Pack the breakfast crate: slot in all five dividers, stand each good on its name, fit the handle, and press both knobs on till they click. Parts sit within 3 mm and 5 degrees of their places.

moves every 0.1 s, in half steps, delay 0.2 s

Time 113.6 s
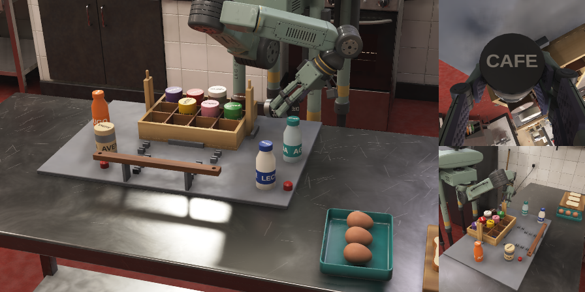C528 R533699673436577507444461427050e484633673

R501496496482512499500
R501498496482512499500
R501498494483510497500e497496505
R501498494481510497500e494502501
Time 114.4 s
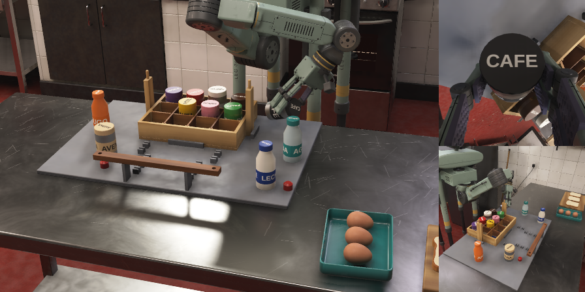C528 R533698670439579497432446450050e482630676

R501498496483512497500
R501498494483512497500e496502503
R501498494483510497500
R501498496483510495500e496500503
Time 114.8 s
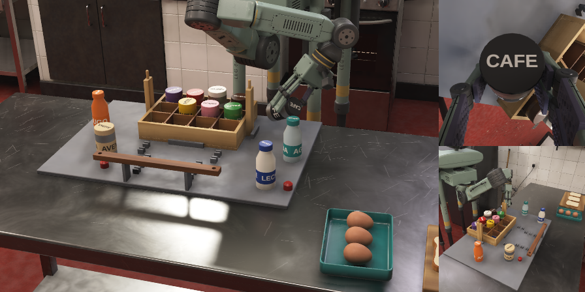C528 R534697669441580491427442464050e482630676

R501498496481512495500e496500501
R501498494483512495500
R501498494483510497500e496500503
R501498496483510497500
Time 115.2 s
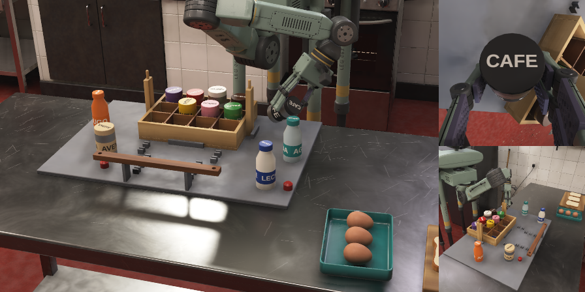C528 R534697668442580485423440478050e481630677

R501500496483512495500e496500501
R501498494482512493500
R501498494483510495500e494502501
R501498496483510495500
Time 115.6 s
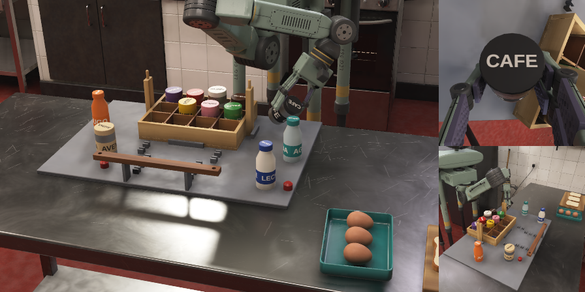C528 R534697667444580480419441492050e480630678

R501500496485512495500e496500501
R501500494482512493500
R501500494482510493500e496500501
R501498496482510493500
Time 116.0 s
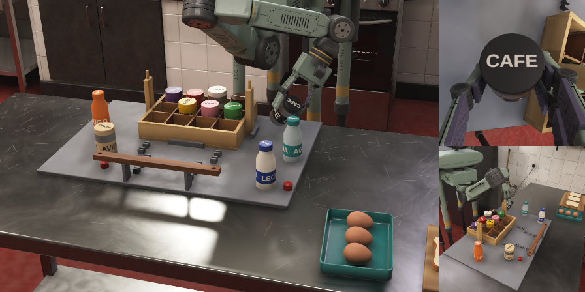C528 R534697666445580475417445506050e479630678

R501500496484512493500e496502501
R501500494484512493500
R501498494484510493500e496502501
R501498494482510493500
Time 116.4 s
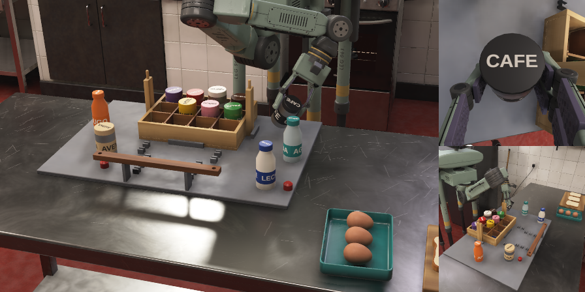C528 R535697664447579469415451520050e478630679

R501500496484510493500e498500502
R501500494484510493500
R501500494484512493500e496502501
R501500494484512491500
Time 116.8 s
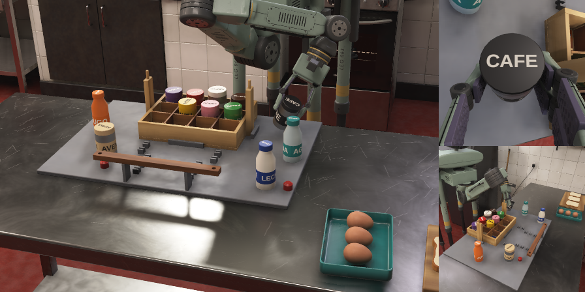C528 R535697663449578463414460532050e478629679

R501500494484510491500
R501500494484510491500e498500500
R503502493482510491500
R503504491479514487500e498504498
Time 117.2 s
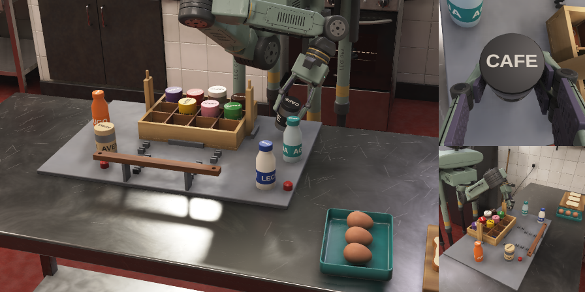C528 R535697662451577458415470544050e477629680

R502504489477516486500e494518489
R500506490477514486500e493532481
R502508489479512487500e497522484
R503512491484510489500
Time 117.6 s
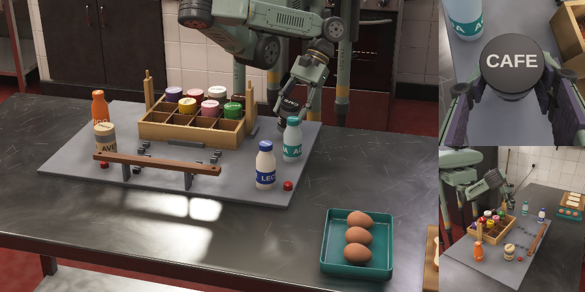C528 R535697660453574452418485556050e476631679

R501514496488508492500
R500510498
hold
hold
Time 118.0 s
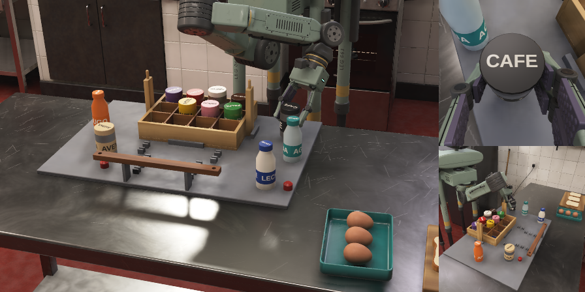C528 R536700658456572446422499563050e476634677

hold
R500508500
R500516500
R502516500
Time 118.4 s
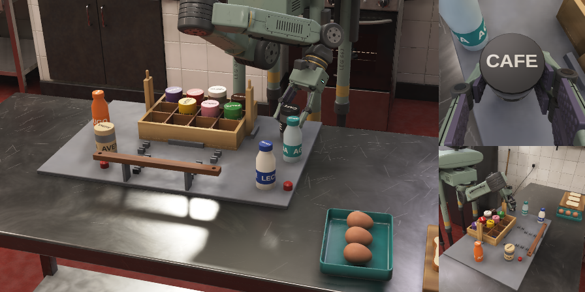C528 R536700658456572446423500563050e476634677

R502512500500500498517
R500508500
R498502500500500500500
R500500500
